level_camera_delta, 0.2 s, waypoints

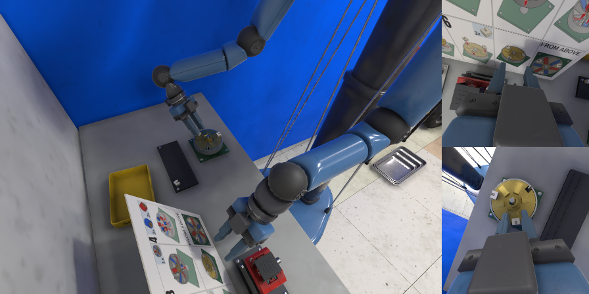R -80 604 607, 49 82 -30, -53 0 -85, 26. L 18 555 168, -53 79 -32, -51 1 86, 40. Base. Camera 681, 1 76 65, 100 -1 0

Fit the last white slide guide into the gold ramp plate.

R494485475506517503500 L500500500 B500500500
